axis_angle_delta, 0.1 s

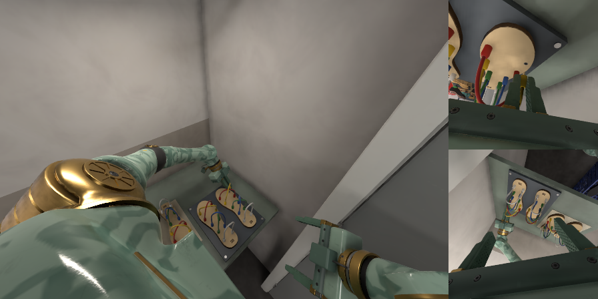R 311 37 305, 18 63 -76, -83 -32 -46, 100. L 447 394 63, 14 -55 -82, 97 25 0, 11. Base. Head 46 39. Camera 91 62 707, 54 56 -63, 72 -70 0

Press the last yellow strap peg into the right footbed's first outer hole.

right position: 0.0 0.0 0.0
left position: -0.1 0.0 0.0; rotation: -0.71 0.45 0.54 0.1; gripper: 0.0
